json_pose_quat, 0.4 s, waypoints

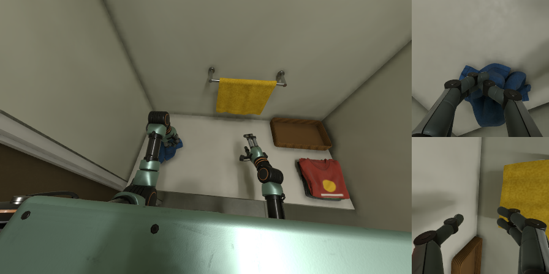R 513 -180 159, 88 21 -42, 41 11 91, 60, tips 0 -39 146, 12 38 147, -12 38 147. L 500 224 107, 6 -6 -100, -79 61 -8, 0, tips 0 0 142, 12 7 142, -12 -9 146. Base. Head 5 57. Camera 122 6 790, 54 5 -84, 9 -100 0
{"right": {"position": [0.513, -0.180, 0.159], "rotation": [0.335, 0.521, 0.664, 0.419], "gripper": 0.060, "thumb": [0.000, -0.039, 0.146], "index": [0.012, 0.038, 0.147], "middle": [-0.012, 0.038, 0.147]}, "left": {"position": [0.500, 0.224, 0.107], "rotation": [0.015, -0.438, 0.898, -0.038], "gripper": 0.000, "thumb": [0.000, 0.000, 0.142], "index": [0.012, 0.007, 0.142], "middle": [-0.012, -0.009, 0.146]}, "base": [0.000, 0.000, 0.000], "head": [0.087, 0.995]}

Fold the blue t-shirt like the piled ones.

{"right": {"position": [0.512, -0.180, 0.159], "rotation": [0.330, 0.519, 0.665, 0.423], "thumb": [0.000, -0.040, 0.146]}, "left": {"position": [0.500, 0.223, 0.106], "rotation": [0.015, -0.434, 0.900, -0.039], "thumb": [0.000, -0.022, 0.127], "index": [0.012, 0.018, 0.134], "middle": [-0.012, 0.014, 0.134]}}
